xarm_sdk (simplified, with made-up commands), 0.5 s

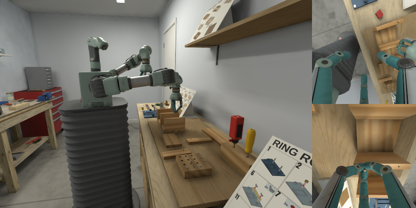R 575 -68 143, 1 1 -100, -76 65 0, 2, tips 0 -7 145, 9 3 145, -9 5 146. L 377 48 352, 0 0 -100, 100 3 0, 76, tips 0 46 147, 39 -23 147, -40 -23 146. Base. Camera 32 -1079 462, 34 91 -22, 94 -35 -1
right.set_servo_cartesian([575.1, -68.5, 143.3, -179.9, 0.6, -130.6])
right.set_gripper_position(10)
right.move_thumb(0.0, -6.5, 145.3)
right.move_index(8.8, 3.1, 145.4)
right.move_middle(-9.3, 5.1, 145.5)
left.set_servo_cartesian([376.8, 48.5, 352.0, 179.9, 0.1, 91.5])
left.set_gripper_position(453)
left.move_thumb(0.0, 45.8, 146.7)
left.move_index(39.5, -23.1, 146.6)
left.move_middle(-39.9, -22.7, 146.4)
base.move(0.0, 0.0, 0.0)

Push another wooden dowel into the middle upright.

right.set_servo_cartesian([574.9, -68.9, 138.9, -180.0, 0.6, -130.6])
right.set_gripper_position(5)
right.move_thumb(0.0, 6.3, 138.6)
right.move_index(-8.8, -5.5, 134.7)
right.move_middle(8.4, -4.9, 134.8)
left.set_servo_cartesian([379.5, 48.6, 351.2, 180.0, 0.1, 91.4])
left.set_gripper_position(450)
left.move_thumb(0.0, 46.4, 147.1)
left.move_index(39.6, -23.2, 146.8)
left.move_middle(-39.7, -22.4, 146.4)
base.move(0.0, 0.1, 0.0)
